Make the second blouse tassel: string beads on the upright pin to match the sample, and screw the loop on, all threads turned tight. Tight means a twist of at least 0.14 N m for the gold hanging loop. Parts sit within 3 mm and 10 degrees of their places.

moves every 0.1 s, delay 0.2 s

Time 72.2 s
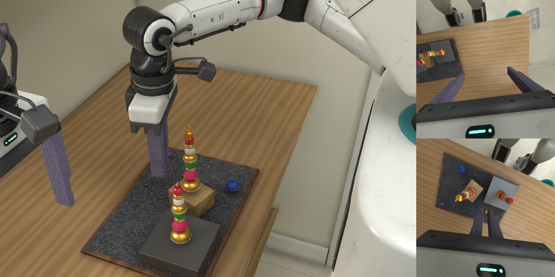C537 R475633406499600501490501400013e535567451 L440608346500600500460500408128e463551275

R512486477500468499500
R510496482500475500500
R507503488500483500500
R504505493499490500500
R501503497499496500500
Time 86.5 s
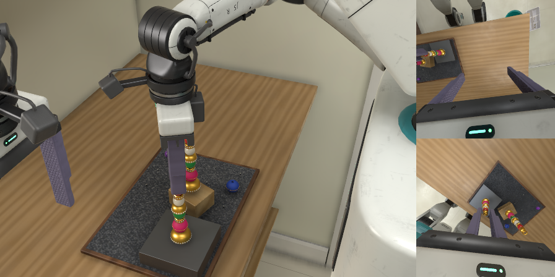C537 R483628392500600500475500597024e534559447 L440608346500600500460500408128e463551275

R500501500500448500500
R500500500500448500500
R500500500500447500500e498505500
R500500500500447500500
R500500500500447500500
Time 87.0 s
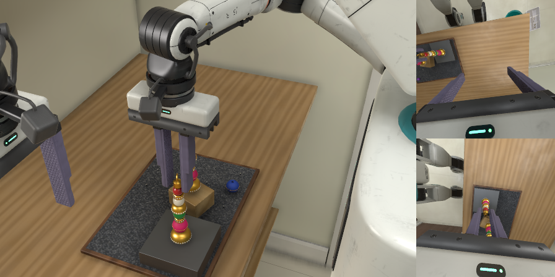C537 R483628392500600500405500530024e533563448 L440608346500600500460500408128e463551275

R500500500500447500500
R500500500500447500500
R500500500501457500486e498503499
R500500500501479500500
R500500500500495500500
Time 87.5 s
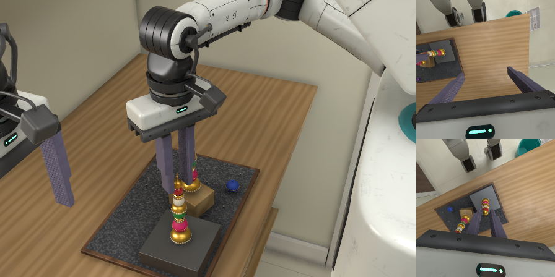C537 R483628392500600500425499434024e532567448 L440608346500600500460500408128e463551275

hold
hold
hold
R500500500500510500496
R500500500500532500500
